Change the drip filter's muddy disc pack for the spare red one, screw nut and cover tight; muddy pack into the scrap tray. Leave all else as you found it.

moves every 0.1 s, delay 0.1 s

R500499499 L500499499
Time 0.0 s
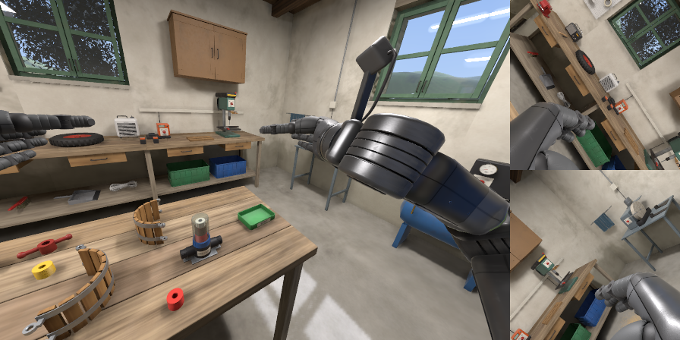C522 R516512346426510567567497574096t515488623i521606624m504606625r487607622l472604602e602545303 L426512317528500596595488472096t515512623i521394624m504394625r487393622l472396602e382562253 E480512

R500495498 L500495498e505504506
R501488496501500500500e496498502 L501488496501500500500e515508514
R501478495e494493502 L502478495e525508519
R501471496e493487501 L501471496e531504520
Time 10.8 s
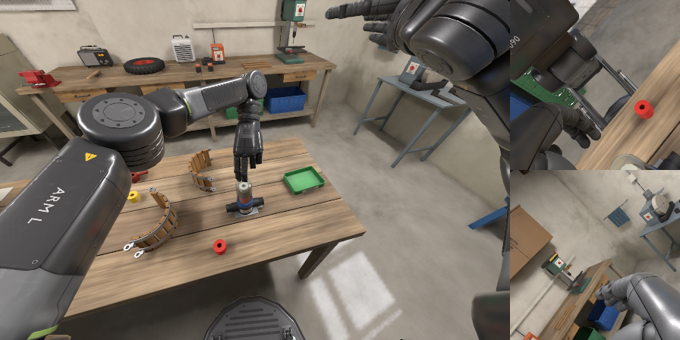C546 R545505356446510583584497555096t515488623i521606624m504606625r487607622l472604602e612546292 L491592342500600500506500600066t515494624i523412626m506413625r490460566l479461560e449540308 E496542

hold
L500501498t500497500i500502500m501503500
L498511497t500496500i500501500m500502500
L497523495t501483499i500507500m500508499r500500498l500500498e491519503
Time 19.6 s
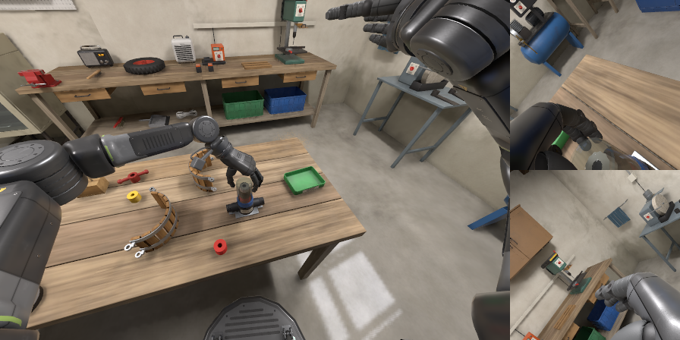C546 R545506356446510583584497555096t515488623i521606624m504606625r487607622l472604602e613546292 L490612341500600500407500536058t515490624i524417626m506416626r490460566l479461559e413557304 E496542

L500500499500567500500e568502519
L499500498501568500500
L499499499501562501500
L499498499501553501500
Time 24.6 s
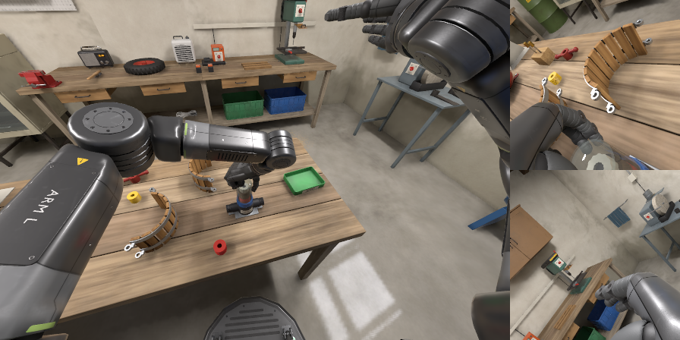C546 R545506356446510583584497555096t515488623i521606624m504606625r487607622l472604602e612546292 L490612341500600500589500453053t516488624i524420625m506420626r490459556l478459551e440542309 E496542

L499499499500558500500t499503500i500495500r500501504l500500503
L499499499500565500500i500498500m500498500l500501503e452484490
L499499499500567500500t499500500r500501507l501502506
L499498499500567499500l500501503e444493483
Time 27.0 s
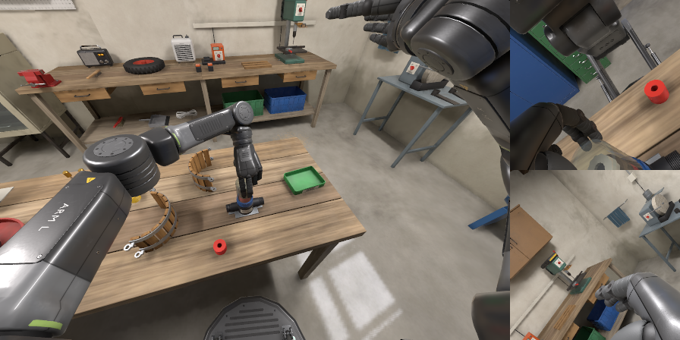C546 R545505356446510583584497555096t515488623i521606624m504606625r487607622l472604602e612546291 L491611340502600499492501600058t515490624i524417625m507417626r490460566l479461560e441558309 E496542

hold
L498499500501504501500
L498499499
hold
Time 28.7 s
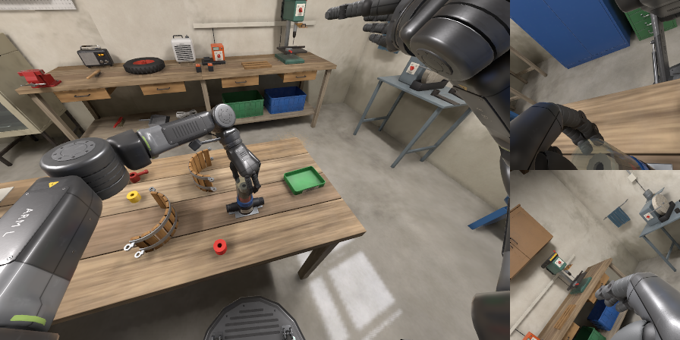C546 R545505356446510583584497555096t515488623i521606624m504606625r487607622l472604602e612546292 L491611341499600500416499554047t515484624i525422625m506422625r490460561l479460556e413557304 E496542

L499498499500443499500e460474481
L499498499501451499500r500499497l500500498
L499498499501456500500
L499499499501460500500r500499498l500499498e496462493
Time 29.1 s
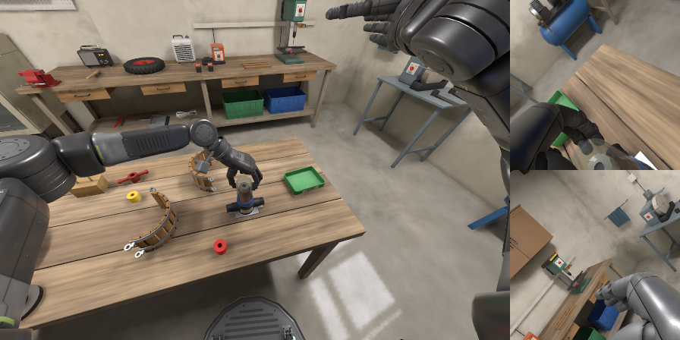C546 R545505356446510583584497555096t515488623i521606624m504606625r487607622l472604602e613546292 L491611341500600500401500485047t515484624i525422625m506422625r490460558l479460553e402547299 E496542

L499498499500462499500
Re500500500 L499499498500465499500e503479498
L499499498499465500500r500499499l500499499e501504501
L499499498499460500500e499523504
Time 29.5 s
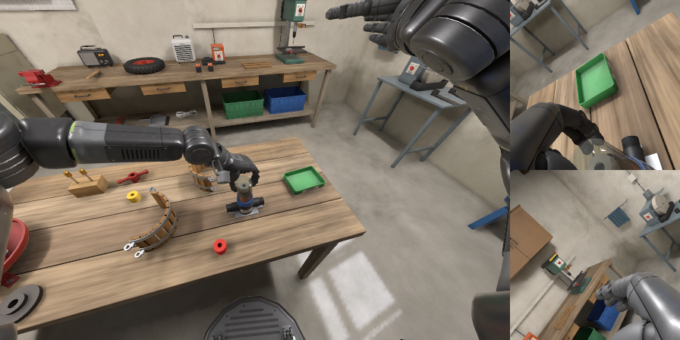C546 R545505356446510583584497555096t515488623i521606624m504606625r487607622l472604602e612546292 L490611341500600500416500446047t515484624i525422625m506422625r490459557l478459552e402538297 E496542

L499499499500452500500
L499499499500445500500t504471493i497516497r499498499
L500498499500439500500
L499498499500435500500
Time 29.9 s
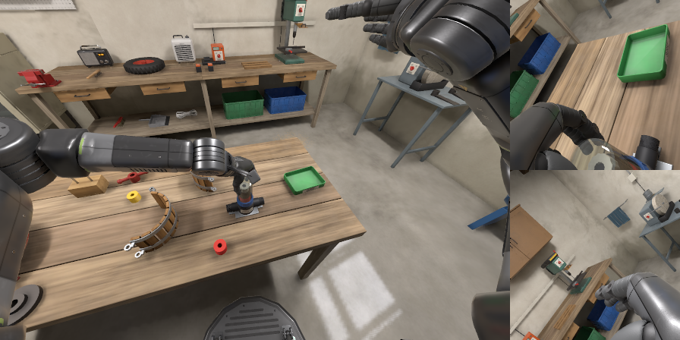C546 R545505356446510583584497555096t515488623i521606624m504606625r487607622l472604602e613546292 L491611341500600500468500405047t515484624i524422625m506422625r490457556l478458551e408544302 E496542

L499498499500432500500e557504521
L499497499500431501500
L499497499500431501500e561503514
L499496499499434501500e558491508
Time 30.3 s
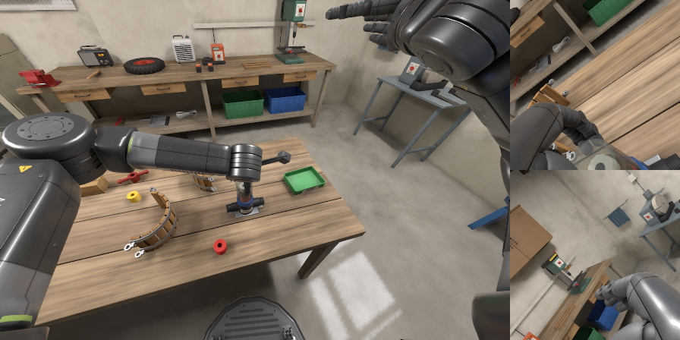C546 R545505356446510583584497555096t515488623i521606624m504606625r487607622l472604602e612546292 L491610341501600500541500409047t515485624i524422625m506423625r490457556l478458551e423546307 E496542

L499496498499443501500e549483503
L499495498499456501500e538483500
L499497498500476500500e520490499
L499497499500491500500
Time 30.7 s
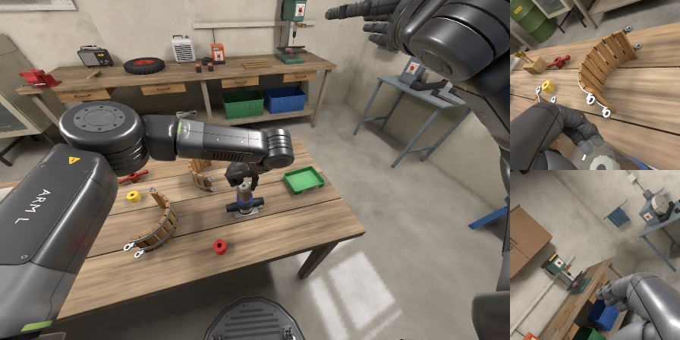C546 R545506356446510583584497555096t515488623i521606624m504606625r487607622l472604602e612546292 L490609341500600500594500465047t516485625i524422625m506423625r490457556l478458551e442541309 E496542

hold
hold
L500486499500505500500
Re502501499 L500472499500511500500e496472494
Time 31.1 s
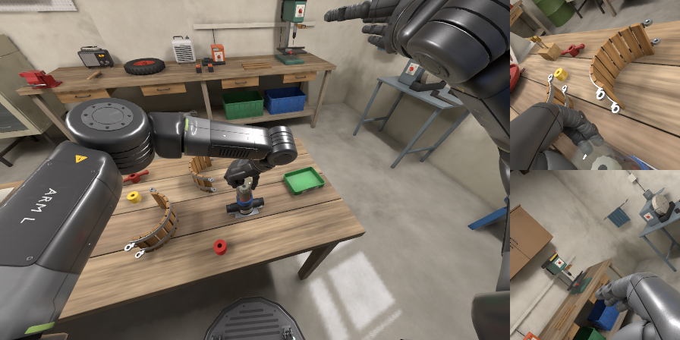C546 R545506356446510583584497555096t515488623i521606624m504606625r487607622l472604602e612546292 L490610341500600500595500468047t516485625i524422625m506423625r490457556l478458551e443541309 E496542

L499456499500516500500t501470493e491459490
L498450498500519500500
L497446498500522500500
L494450497500526500500
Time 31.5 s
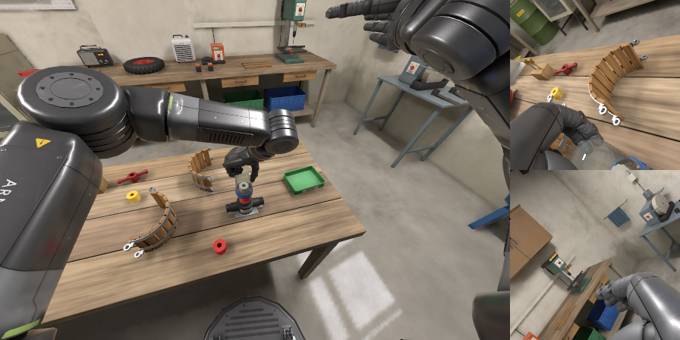C546 R545505356446510583584497555096t515488623i521606624m504606625r487607622l472604602e612546291 L490593341500600500586500449047t516485625i524422625m506423625r490457556l478458551e438526304 E496542

L483467495500535500500
L471485491500543500500e436489482
L460498488500550500500e418504477
L457503487500553500500
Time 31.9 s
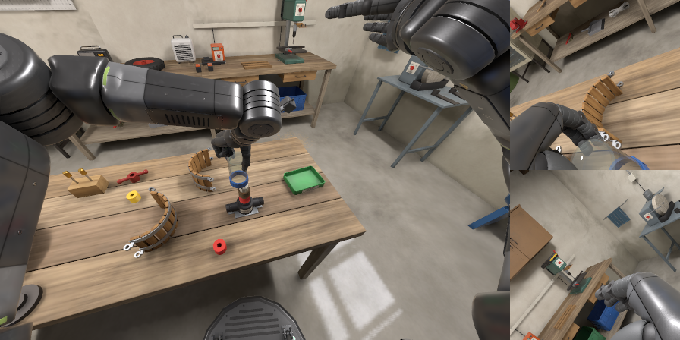C546 R545506356446510583584497555096t515488623i521606624m504606625r487607622l472604602e612546291 L483583339500600500553500415047t516485625i524422625m506423625r490457556l478458551e416521298 E496542

L457512487500554500500
L460520488500555500500
L463529489500553500500e432538455
L466534490500550500500e446535456
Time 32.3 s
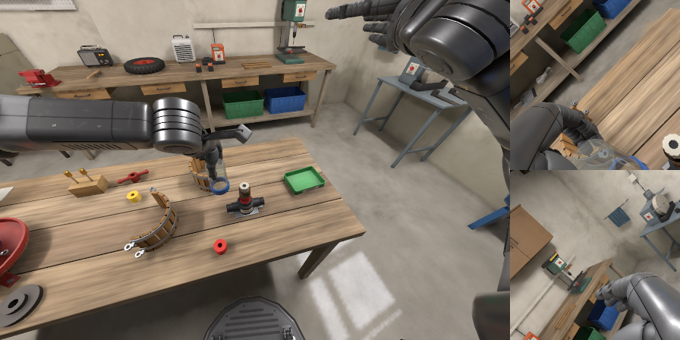C546 R545505356446510583584497555096t515488623i521606624m504606625r487607622l472604602e613546291 L469588335500600500486500401047t516485625i524422625m506423625r490457556l478458551e387533284 E496542

L469535490500545500500
L472533492500542500500
L474531493500539499500
L475531493501538499500t500470493
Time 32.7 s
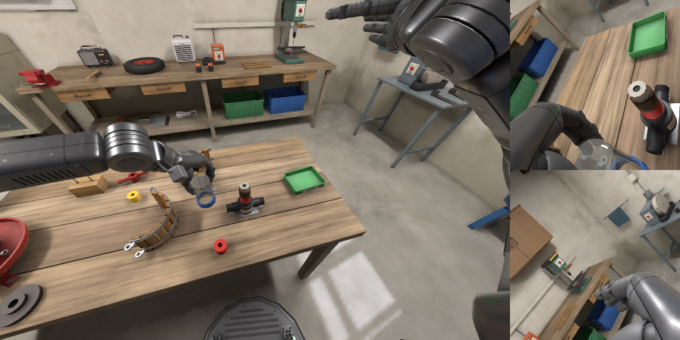C546 R545505356446510583584497555096t515488623i521606624m504606625r487607622l472604602e613546291 L458600332500600500439499421047t516485625i524422625m506423625r490457556l478458551e376542274 E496542

L475532493501537500500
L478534494501533500500e495530494
L485538496500523500500e498530498
L493538497500512500500
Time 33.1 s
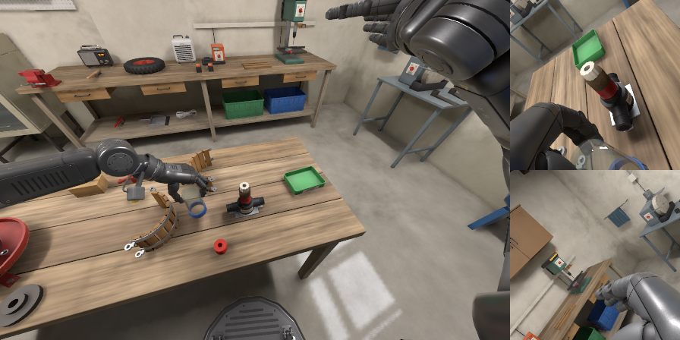C546 R545505356446510583584497555096t515488623i521606624m504606625r487607622l472604602e613546292 L449612330500600500409500457047t514485624i524422625m506423626r490457556l478458551e371551269 E496542

L499529498
L501517499
L501507499
Lt503470493m500515496
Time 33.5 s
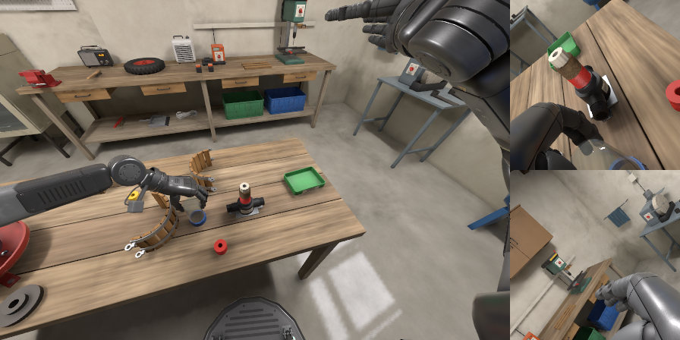C546 R545506356446510583584497555096t515488623i521606624m504606625r487607622l472604602e613546291 L447625329500600500405500467047t514485624i524422625m506423626r490457556l478458551e372559269 E496542

hold
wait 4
L500499500
hold
hold
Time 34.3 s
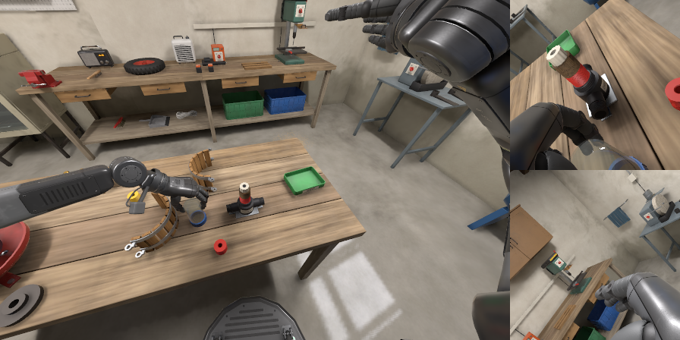C546 R545506356446510583584497555096t515488623i521606624m504606625r487607622l472604602e613546291 L447625330500600500406500467047t514485624i524422625m506423626r490457556l478458551e372559270 E496542

hold
L501500499t502482497i499509499m500509498
Lt500497500i500502500m500502500
Lt500501500i500499500m500499500
L500497499500501500500t500501500i500498500m500499500
L499486499500505500500t500501500i500498500m500498500
